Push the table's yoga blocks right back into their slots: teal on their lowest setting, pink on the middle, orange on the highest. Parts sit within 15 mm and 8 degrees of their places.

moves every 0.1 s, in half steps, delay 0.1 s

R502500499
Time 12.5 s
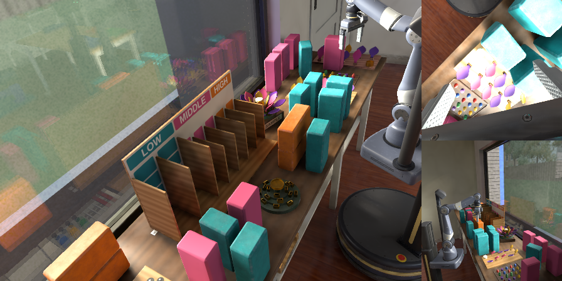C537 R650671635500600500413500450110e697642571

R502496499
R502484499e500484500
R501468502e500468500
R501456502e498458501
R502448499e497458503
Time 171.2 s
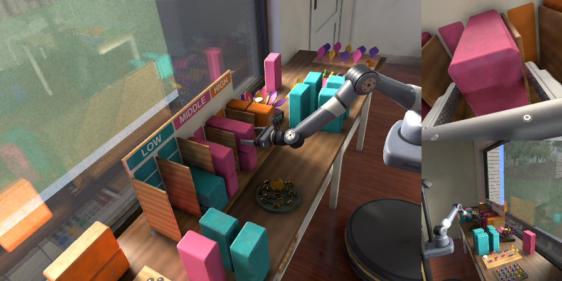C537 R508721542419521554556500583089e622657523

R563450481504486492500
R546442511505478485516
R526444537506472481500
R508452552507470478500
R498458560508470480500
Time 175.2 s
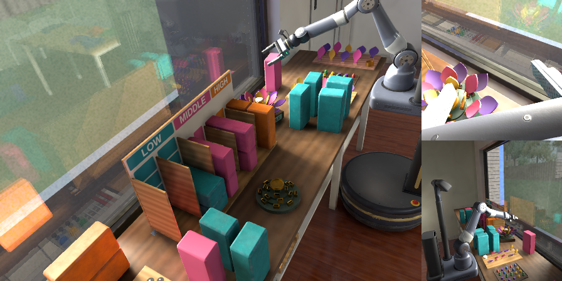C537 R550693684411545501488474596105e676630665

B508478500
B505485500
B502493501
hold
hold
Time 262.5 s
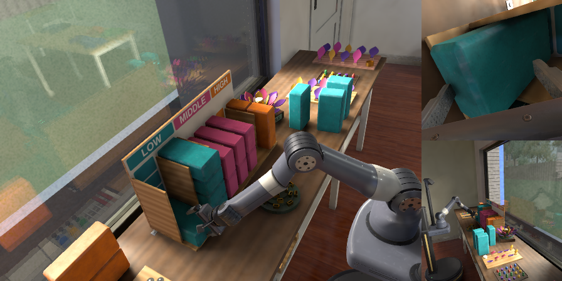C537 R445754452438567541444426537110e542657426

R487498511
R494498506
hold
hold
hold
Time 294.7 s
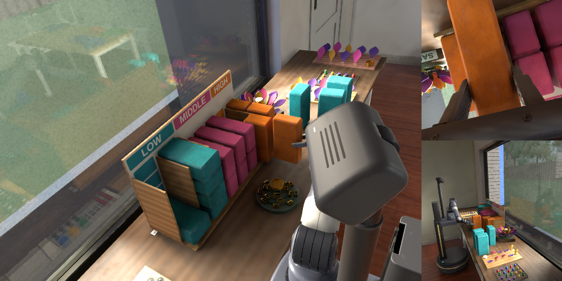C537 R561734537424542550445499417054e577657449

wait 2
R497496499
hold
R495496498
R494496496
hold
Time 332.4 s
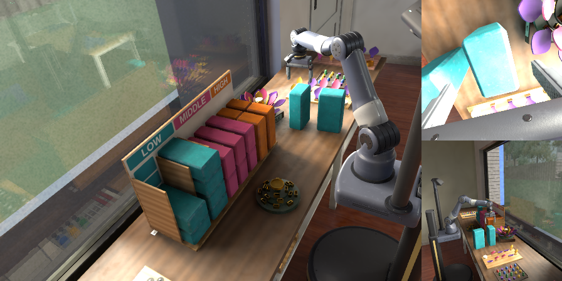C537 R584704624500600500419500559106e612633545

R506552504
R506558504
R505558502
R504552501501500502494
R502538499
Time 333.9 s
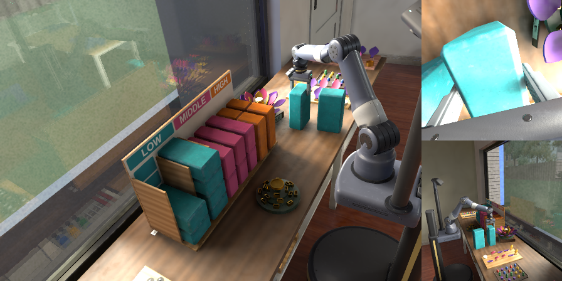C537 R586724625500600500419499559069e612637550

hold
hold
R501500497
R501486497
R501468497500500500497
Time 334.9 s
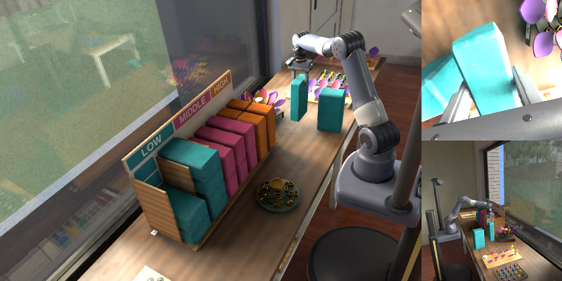C537 R585704622496600501419496558054e614630542

R488420466503498509500
R486424462504498511500
R486424461505498513500
R482424457505496513500
R480426456505496513500
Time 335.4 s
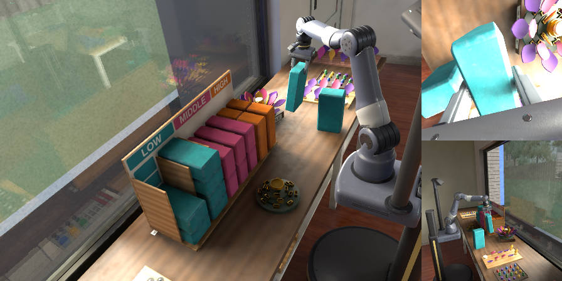C537 R580683612485599505418485556054e617622529

R477432455505498515500
R474434452506496517500
R471434449506496517500
R466440448507496519500
R461446446508496521500
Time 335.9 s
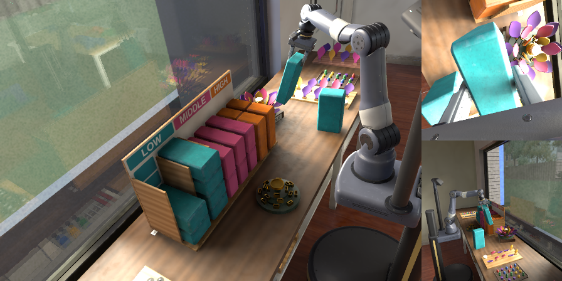C537 R574667600472595510420471552054e621617517

R457452441508494521500
R454460438508494521500
R449468436508494521500
R446478434506494521500
R444484433506494521500
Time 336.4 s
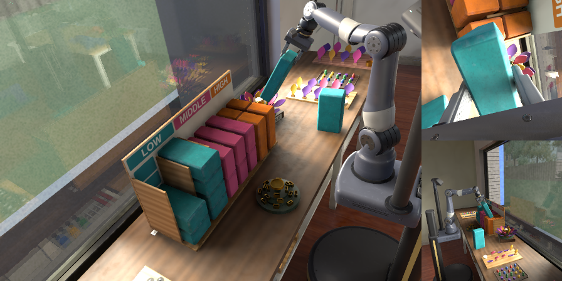C537 R559655581451586514425450544054e627613498

R446490434506494521500
R446494433504492522500
R446496434503492520500
R446500433503494520500
R446502433503494520500
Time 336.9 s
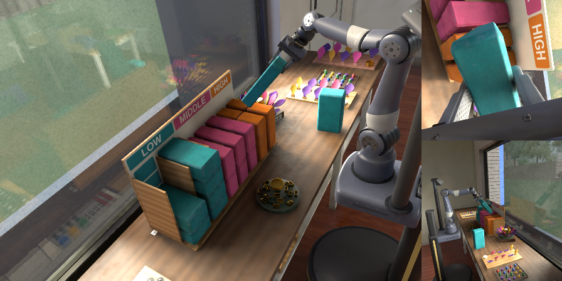C537 R545654564436575514433436538054e632613489

R448506432503492520500
R450508433505492519500
R449508431505492519500
R451508430503492520500
R454508432503494520500
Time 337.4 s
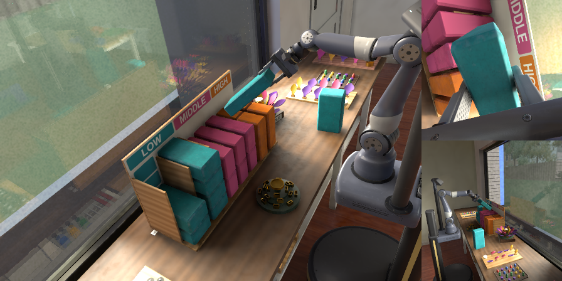C537 R529656543421560512445422531054e640614483

R454510432503494520500
R455510429502492518500
R456512427502494518500
R459510428504494518500
R461510427504494518500
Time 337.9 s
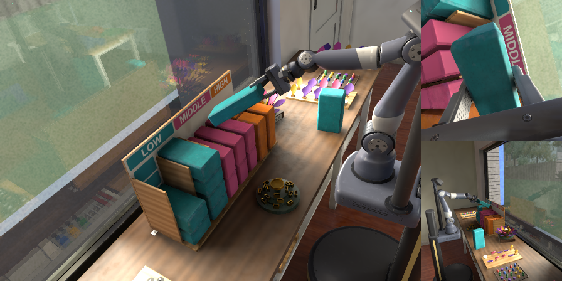C537 R518659525412546509457413526054e644614484

R463510426504494518500
R464508424504496516500
R465506421504496516500
R469506420504496516500
R471506419503498514500
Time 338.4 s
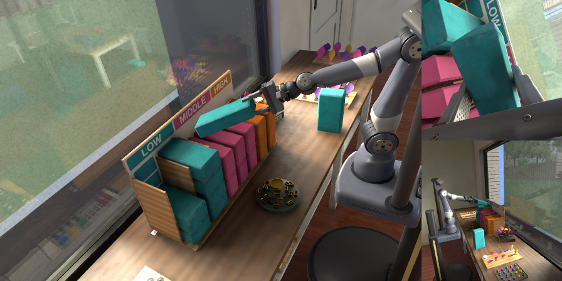C537 R507662502405530507472406521054e641613490

R474506418505498513500
R477504419504500511500
R479502420504502511500
R479504418506502511500
R481506420506502511500
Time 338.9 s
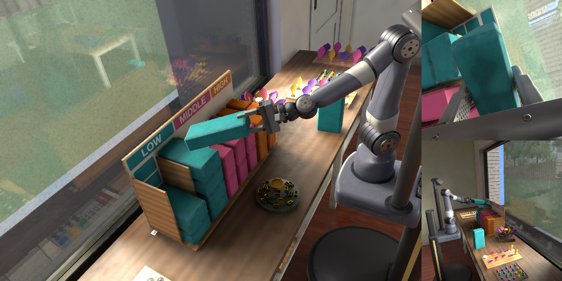C537 R501664482403521509481403517054e632613491

R485508423506502511500
R486508422505502509500
R488510421505504509500
R491514422505506509500
R491520422505508507500
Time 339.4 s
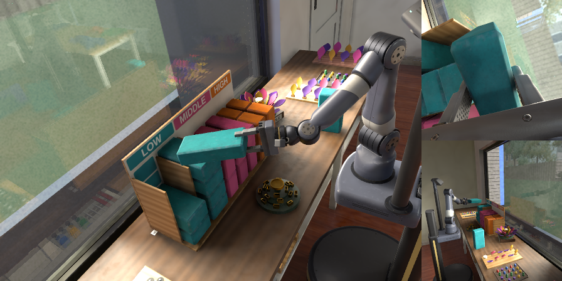C537 R496668457402511515490401512054e615615483

R492524424505508507500
R493528428505508507500
R494536432504510505500
R494546436506512504500
R495554444505514502500
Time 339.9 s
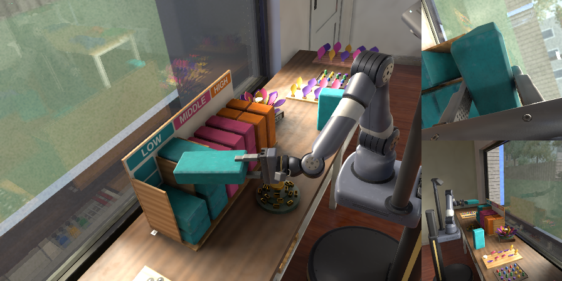C537 R494678437403506525496400508054e601622466

R496560453504516501500
R496566459504518501500
R496570465504518501500
R496574472504518501500
R497574475502518499500
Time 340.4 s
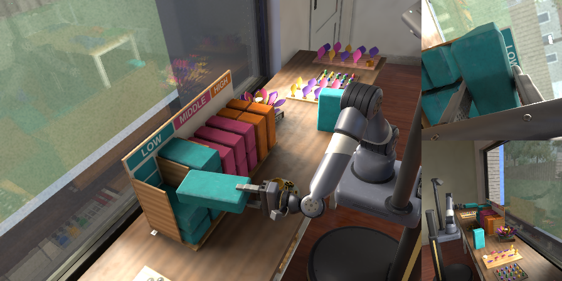C537 R493695426409505541497400505054e590633450

R499576479502518499500
R500574483504518499500
R502558487504514499500
R501536491503508501500
R501516497501504502500
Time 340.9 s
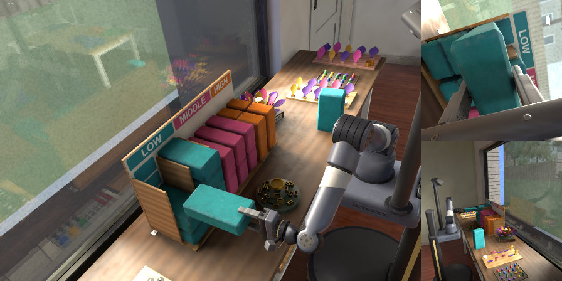C537 R492715421417505555496400503054e581653435

hold
R501498502500500500500
hold
R499498503
R493500509
R484502514
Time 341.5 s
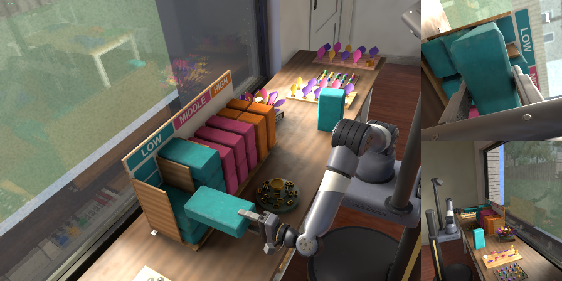C537 R492715421417505556496400503054e580654434

R475506520
R468508524
R467508525
R469508526
R470506524
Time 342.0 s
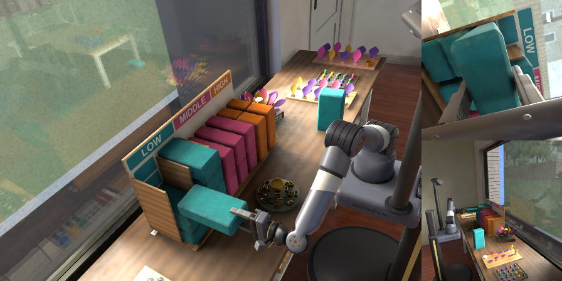C537 R484717426417505556496400503054e576656437

R468504524498500501500
R462504529
R452506537
R443506542
R435504545
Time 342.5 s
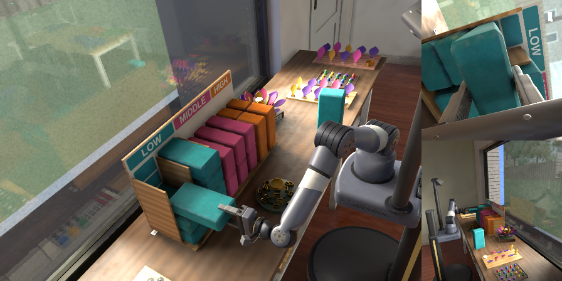C537 R472720434417506556496400504054e568660442

R432504548
R434506547
R445508541
R455508533
R473508520
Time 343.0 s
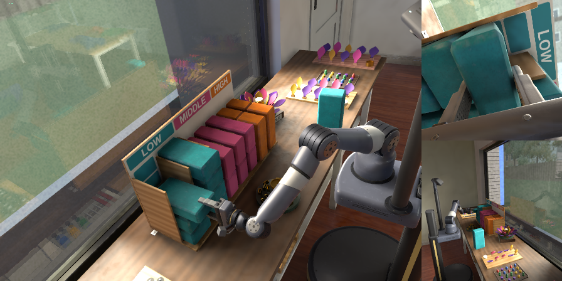C537 R455722445417505556496400504054e560666448

R489506510500500500540
R498502505500500500540
R501500502500500500540
hold
hold
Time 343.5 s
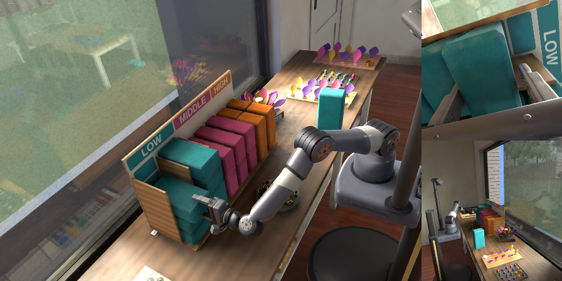C537 R451723448417506556496400504082e558668450

hold
hold
hold
R504498501
R516496492
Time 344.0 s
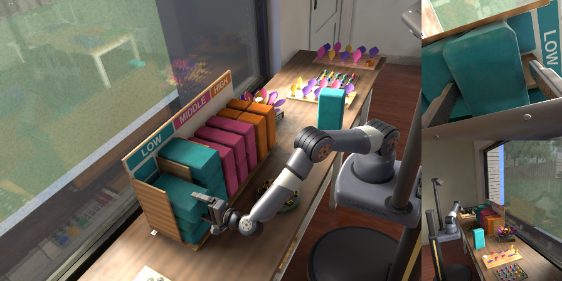C537 R451723448417506556496400504100e558668450

R530496483
R540498475
R544496474
R526472484
R506452498500500500500
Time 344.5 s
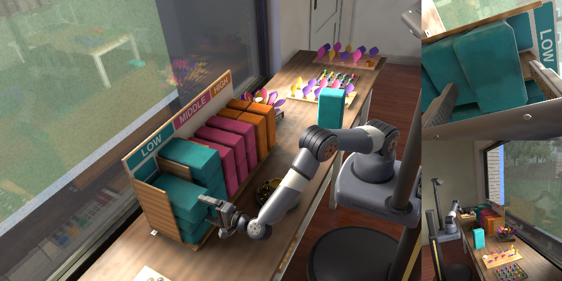C537 R459722443417506556496400503100e562664446

R486456514
R474474522
R468486524
R468496524
R475498520
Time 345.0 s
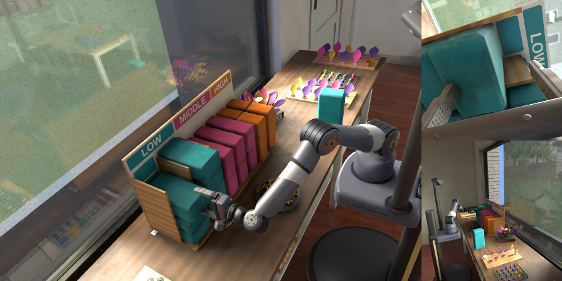C537 R455715446417506556496400504100e561661449

R484500514
R493498509
hold
hold
hold
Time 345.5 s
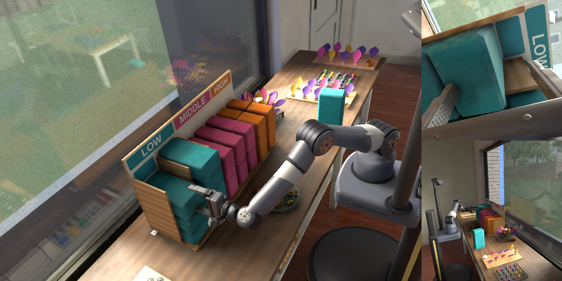C537 R450715449417506556495400504100e559663451

R514490493
R533480486
R561470493494500500500
R581466511487502498506
R585472541482502498500
R576484568480502497500
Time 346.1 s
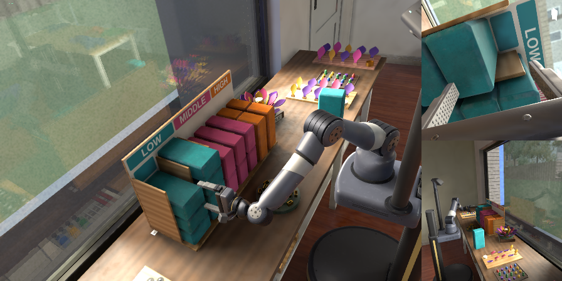C537 R464708449417510555495401510106e570648453

R567494586477504496500
R561498593477504496500
R558502594478504497500
R556502595478504497500
R555504593478504497500
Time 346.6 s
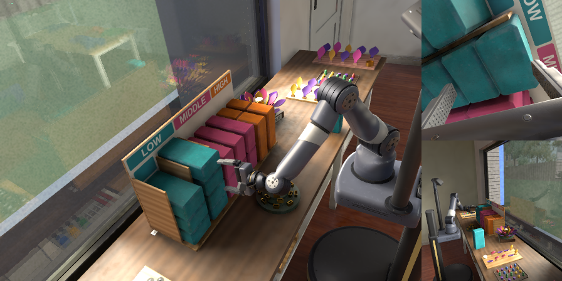C537 R481708472419523553492405530106e581631468

R555506593477506496500
R554506591477506496500
R556506590478506497500
R559506591478506497500
R558508590478506497500
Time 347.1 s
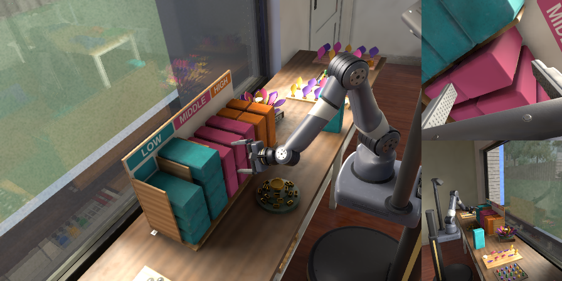C537 R496710498422537550491414550106e594621483

R559508587480506497500
R562508588480506497500
R563506586477508496500
R565506585477510496500
R569508584479510495500
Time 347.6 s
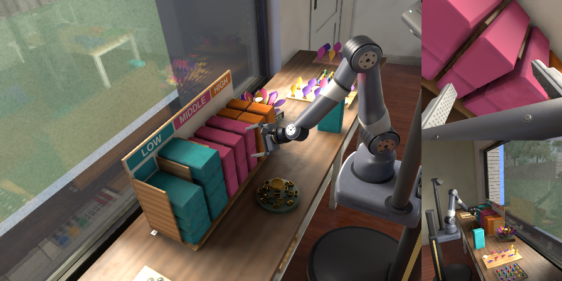C537 R512712522426550546492427568106e609616493

R568508582479510495500
R567506580477512496500
R569506577479512495500
R570504577478512493500
R573506578478514491500
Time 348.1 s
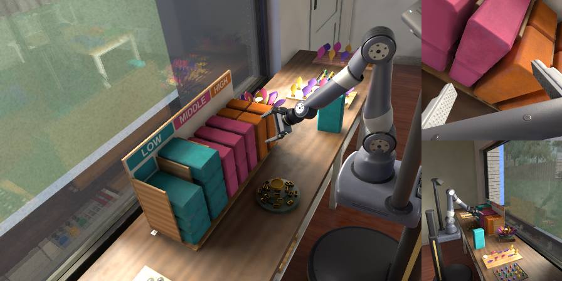C537 R529714542433561541496441581106e619614496

R578506580479516489500
R581506577478518487500
R584504574477520485500
R584500572479520484500
R585496571479520484500
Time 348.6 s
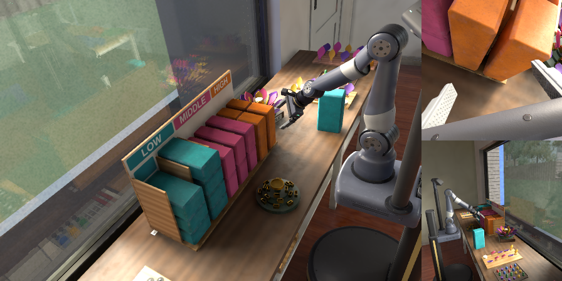C537 R550714562446576536504460591106e625613497

R587494569479518484500
R586492567479518482500
R587490564479520482500
R588488562481522482500
R588486560481520482500
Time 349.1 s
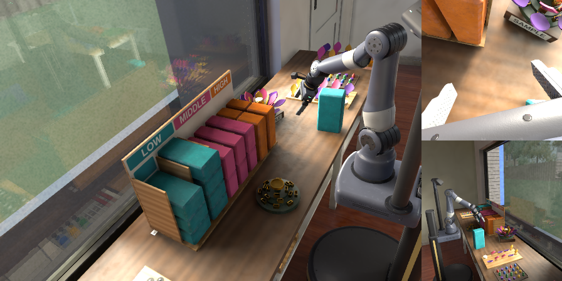C537 R574712581464589527516478596106e626614502

R587486558481520482500
R591484556481520482500
R590484555481520482500
R592484554481520482500
R589484551482520481500
